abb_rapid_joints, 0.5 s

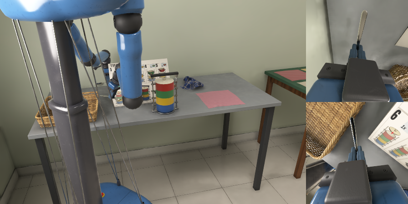R joints -50 1 107 19 -86 -40, 305 161 110, -2 48 -88, 100 4 0, 7. L joints 26 37 51 0 -87 -70, 585 464 63, 0 0 -100, -69 -72 0, 7. Torso joints 742. Base. Camera -709 -886 715, 74 53 -42, 57 -82 -4
T_ROB_R: MoveAbsJ [-49.5,0.7,107.2,19.1,-86.4,-40.3], vmax, fine, tool0;
T_ROB_R: g_MoveTo 7.0;
T_ROB_L: MoveAbsJ [26.1,36.8,50.6,0.0,-87.2,-70.0], vmax, fine, tool0;
T_ROB_L: g_MoveTo 6.6;
Set_torso [741.9];
Set_base [0.0,0.0,0.0];

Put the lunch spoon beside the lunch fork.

T_ROB_R: g_MoveTo 0.2;
T_ROB_L: MoveAbsJ [26.2,36.5,52.0,-0.1,-88.4,-70.1], vmax, fine, tool0;
T_ROB_L: g_MoveTo 0.0;
Set_base [0.0,-0.3,0.0];
